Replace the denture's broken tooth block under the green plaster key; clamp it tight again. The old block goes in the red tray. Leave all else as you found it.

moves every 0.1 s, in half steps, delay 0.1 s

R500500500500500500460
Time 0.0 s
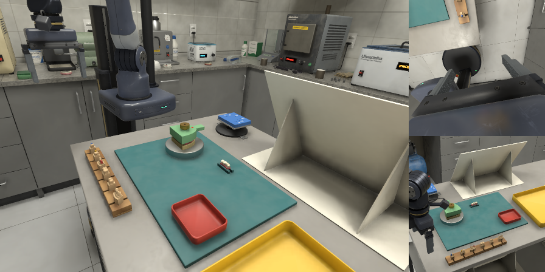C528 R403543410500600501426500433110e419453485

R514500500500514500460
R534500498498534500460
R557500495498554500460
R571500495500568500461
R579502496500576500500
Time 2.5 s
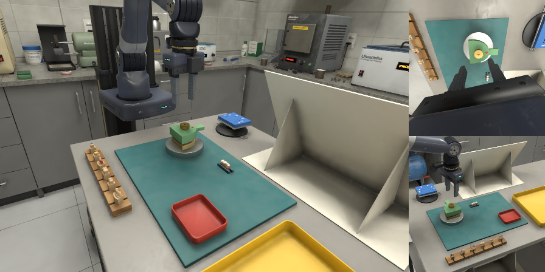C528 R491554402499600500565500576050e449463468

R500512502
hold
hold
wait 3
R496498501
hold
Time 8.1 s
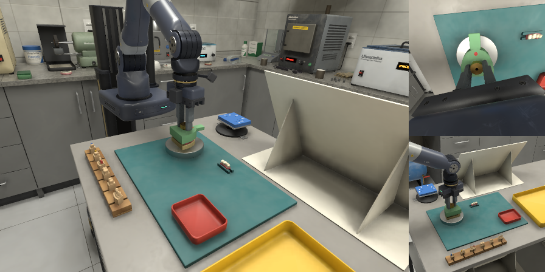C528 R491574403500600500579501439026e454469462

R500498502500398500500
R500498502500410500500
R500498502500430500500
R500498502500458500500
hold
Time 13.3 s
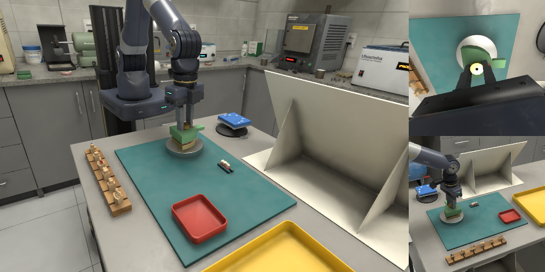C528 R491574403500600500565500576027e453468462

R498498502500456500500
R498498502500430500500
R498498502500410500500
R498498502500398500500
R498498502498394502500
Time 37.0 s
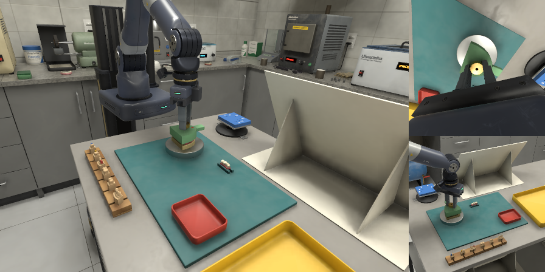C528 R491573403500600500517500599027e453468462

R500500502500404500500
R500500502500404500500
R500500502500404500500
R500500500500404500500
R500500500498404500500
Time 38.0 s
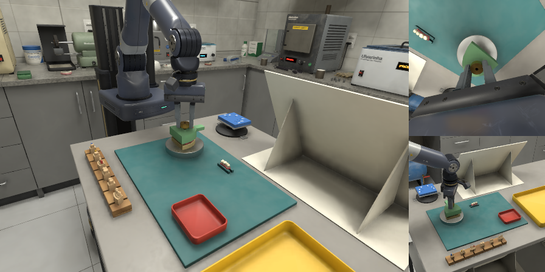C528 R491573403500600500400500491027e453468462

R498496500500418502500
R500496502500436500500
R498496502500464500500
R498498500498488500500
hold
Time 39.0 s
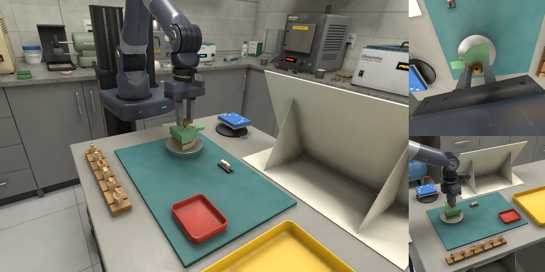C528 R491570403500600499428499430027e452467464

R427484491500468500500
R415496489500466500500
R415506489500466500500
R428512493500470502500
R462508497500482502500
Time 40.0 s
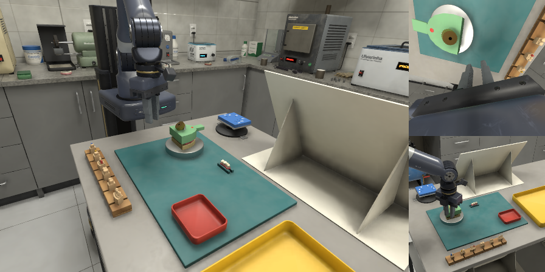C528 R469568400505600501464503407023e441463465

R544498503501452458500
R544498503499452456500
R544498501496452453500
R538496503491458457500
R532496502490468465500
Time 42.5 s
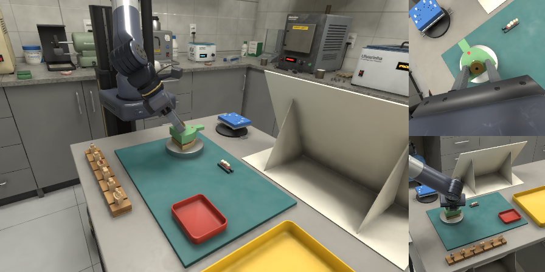C528 R489573402553583515527500404040e440469454

hold
hold
hold
hold
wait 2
R486486498498498502500
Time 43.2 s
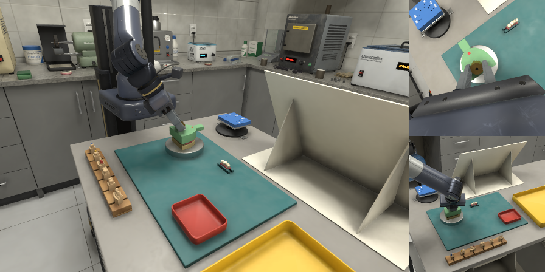C528 R489573402553583515527500404026e440469454

R472476495497498506500
R454480496492496519500
R442494497488494531500
R436502498486492535500
R436508498485492536500
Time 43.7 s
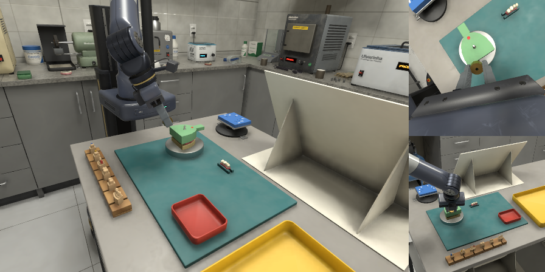C528 R478570401538592511531499405026e438466458

R442520499487492539500
R450534498487492537500
R462546497488496535500
R476552499490500531500
R490554501496500520500
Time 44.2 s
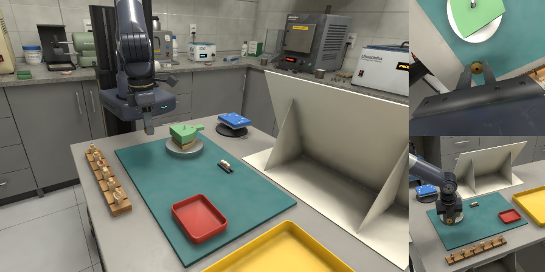C528 R465578400506600501537499407026e440465460

R496554501
R498544502
R500530502
R500520502
R500514500
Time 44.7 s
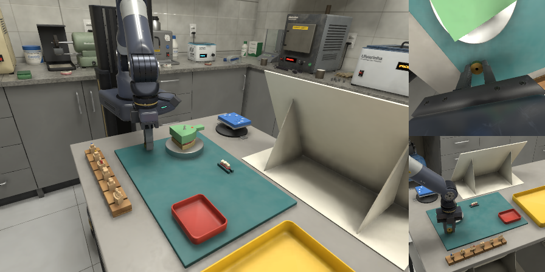C528 R464590400500600500537501407026e444470454

R498506500
hold
hold
R500498500
hold
hold
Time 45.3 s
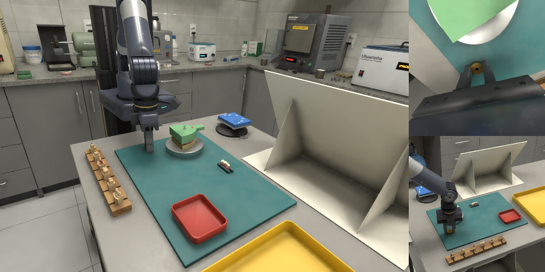C528 R464591400500600500537500407026e444471453

hold
R498500502500500500514
hold
hold
hold
hold
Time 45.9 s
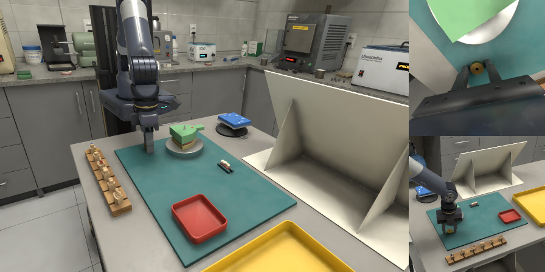C528 R464591400500600500537501407040e444471453

hold
R500474500498498500500
R500448502498496500500
R503420504500492500500
R515404506500488500500
R545416514500486500500
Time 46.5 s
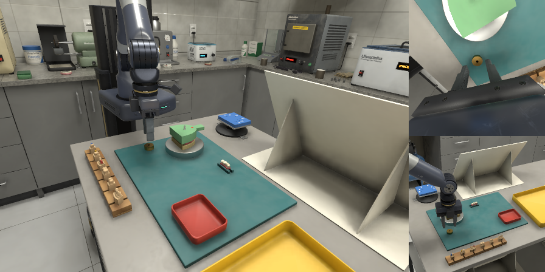C528 R465578400500600500541500409040e442467459

R576440521500486500500
R597468528502486500500
R603488531502486498500
R605500531500488498500
R597504530500490500500
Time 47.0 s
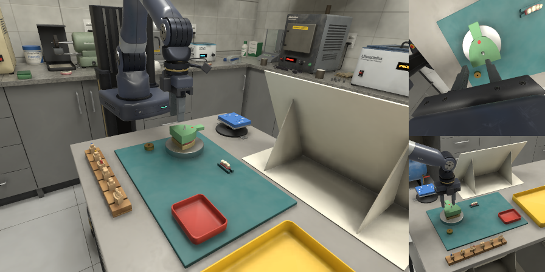C528 R488567406500600500553500415040e449464467

R568514522500492500500
R541524513
R515518506500498498500
hold
hold
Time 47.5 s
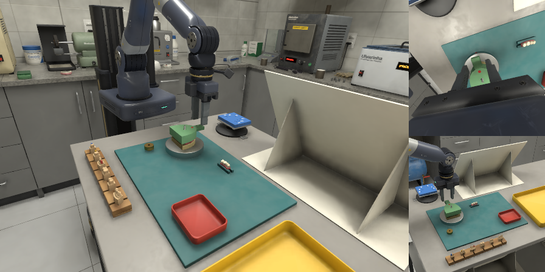C528 R502571410500600500557500418040e458468466

hold
R498498500
R498500500
R496514500
R494530499
R496536498
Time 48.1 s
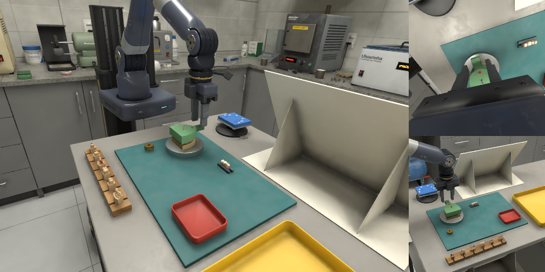C528 R501573410500600500557500418040e458468465

R498532500
R498518500
R498504502
hold
R498498502500500500460
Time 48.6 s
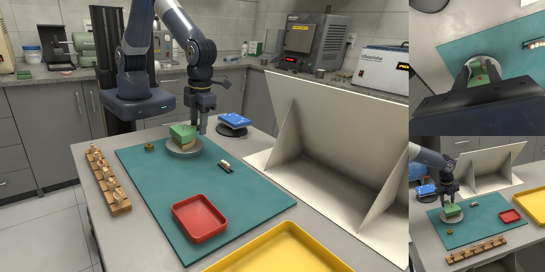C528 R501579410500600500557500418040e459470463

hold
hold
hold
hold
hold
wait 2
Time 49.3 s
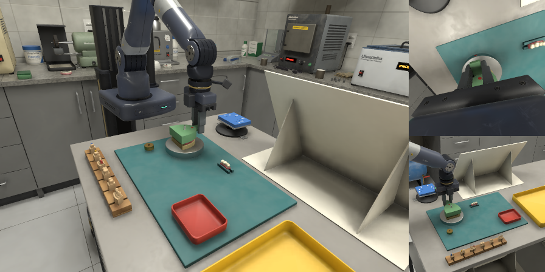C528 R501579410500600500557500418021e459470463

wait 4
R498498500
hold
hold
R498484500
R498470500
R498464500
R498462498
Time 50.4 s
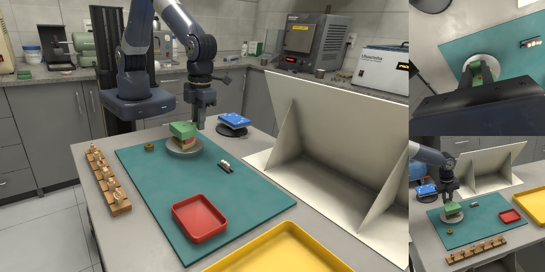C528 R501575410500600500557500418021e458469464

R500454484
R500450464
R502466436
R505486410
R507500398
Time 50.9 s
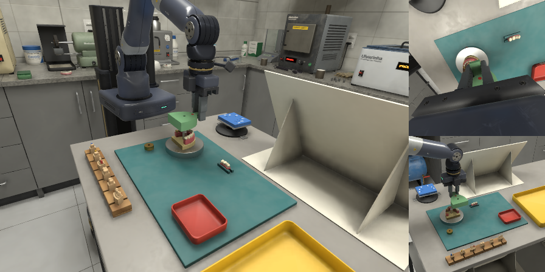C528 R502565399500600500557500418021e457470463

R506508402
R504534418
R502562438
R500580468
R499582490
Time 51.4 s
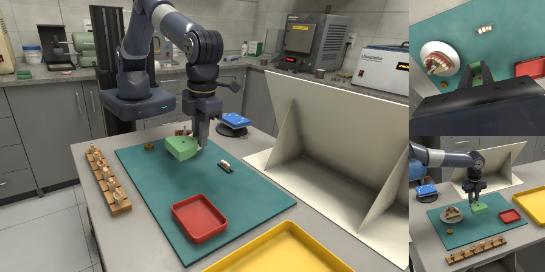C528 R503575376500600501557501418021e462487445

R500564500
R500542502
R498522504
R498514502
R498514502
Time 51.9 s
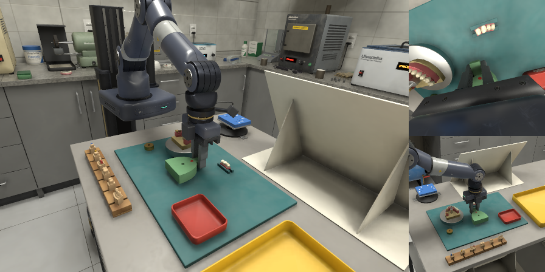C528 R503588376500600500557500418021e464494442

R500512502
R500506502
hold
hold
R498498502
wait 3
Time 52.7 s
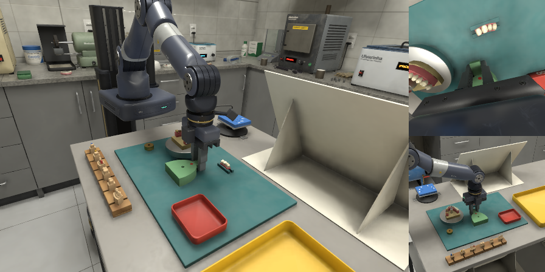C528 R503590376500600500557500418021e464495441

R500498500500500500517
hold
hold
hold
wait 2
R498478502
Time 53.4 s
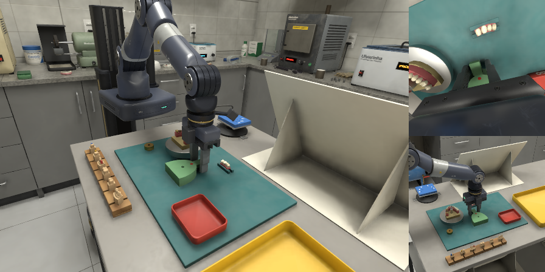C528 R503590376500600500557500418038e464495441

R498452502
R495426505498504500500
R490410513500508500481
R475416537500510500500
R458440559500510500500
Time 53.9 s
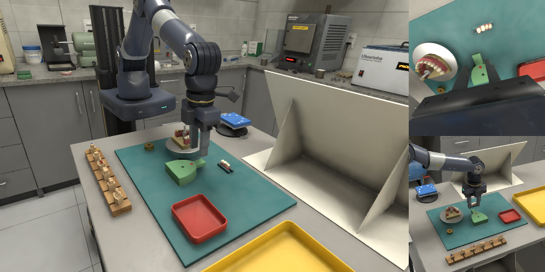C528 R502575377500600500554500416036e462487445

R448464576500510500500
R443486584502510500500
R441496585502508500500
R444500580500508500500
R458512559500506500500
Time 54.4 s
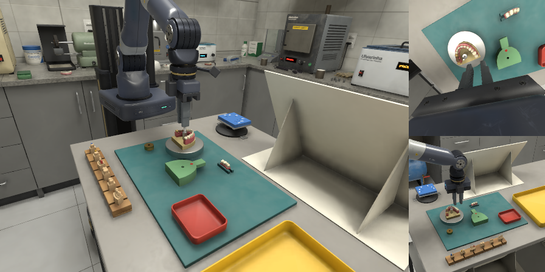C528 R489567397500600500547500411019e452468461

R478520534
R490516515
hold
hold
hold
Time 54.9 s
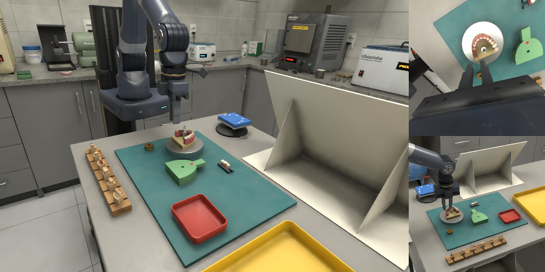C528 R483570406500600500544500410019e448464466

R498498502
R498502502
R500516502
R502532502
R502536502
R502532502
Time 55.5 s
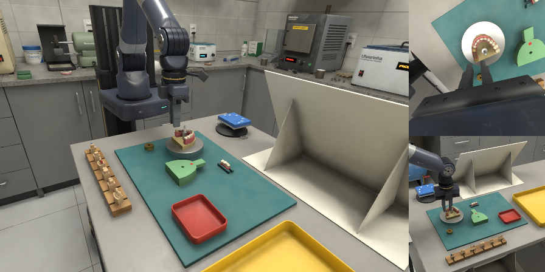C528 R483574406500600500544500410019e449465465

R503526504
R505518505
hold
hold
R498498500500502500481
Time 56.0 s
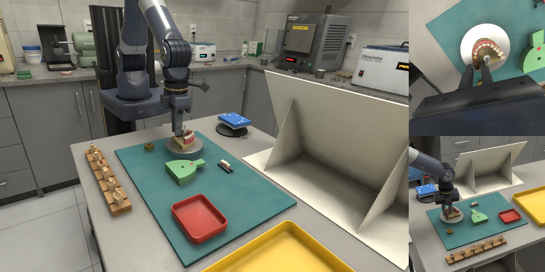C528 R485580407500600500544500410019e451468462

hold
hold
hold
hold
hold
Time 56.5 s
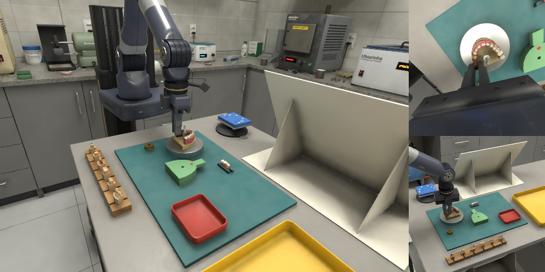C528 R485580407500600500543500410011e451468462

R498488502
R498476502
R498466500500506500500
R499460496500514500500
R500448482500532500500
R505440460500550498500
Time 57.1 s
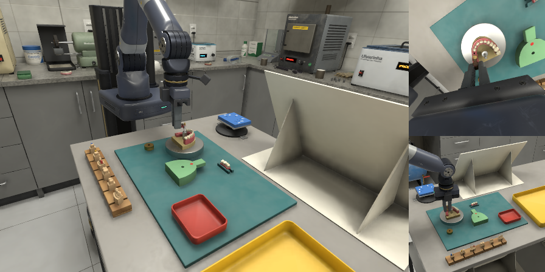C528 R484574406500600500539500408011e450465465

R515460429500556498500
R522484400500560500500
R527500382495560495500
R529506383487558490500
R529514381483560488500
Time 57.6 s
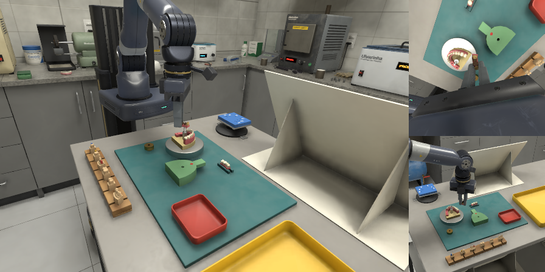C528 R489565385501600499488499401011e452473454

R528524385484560486500
R528534387484560484500
R528544389484560482500
R525546394484556480500
R523542408486548480500
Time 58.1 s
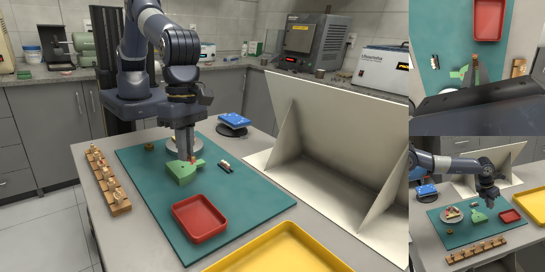C528 R497573353508598483435492424011e457495437

R519534428490538485500
R512524451495526489500
R505510476497512494500
R501502494
hold
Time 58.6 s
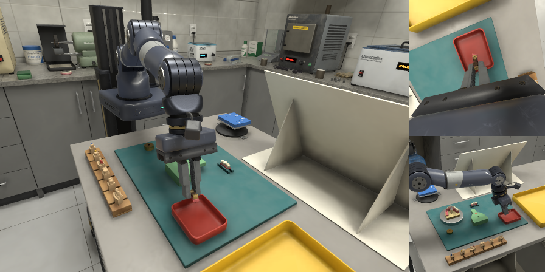C528 R501581336512595473414497448011e459515429

R500500502500500500500
R500502502
R500514500
R502526496498500500500
R502532496
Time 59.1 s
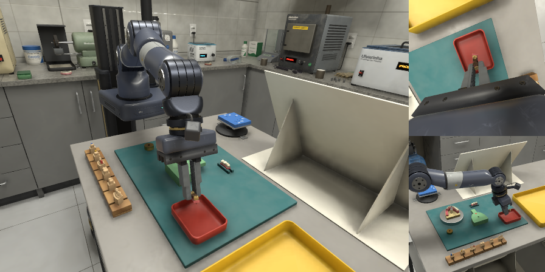C528 R501582336513595473414496448011e459515428

R500526500
R498520502
R498514502
hold
hold
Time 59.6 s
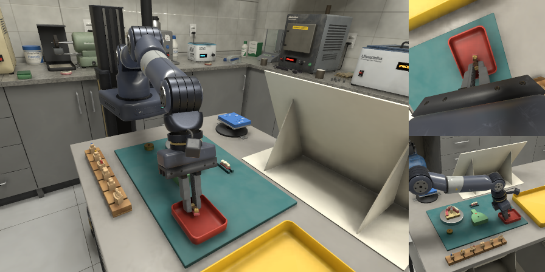C528 R501589335513595472414496449011e460519428

hold
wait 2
R500502502
R500504502
R500506502
R498498502
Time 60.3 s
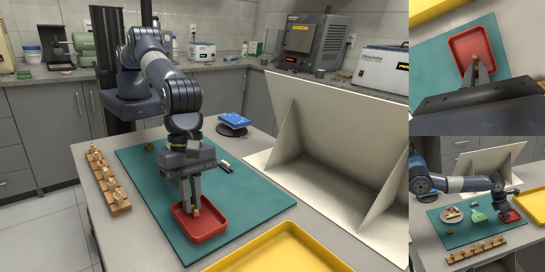C528 R501590335513595472414496449011e460519428

hold
hold
hold
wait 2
R500498502500500500515
hold
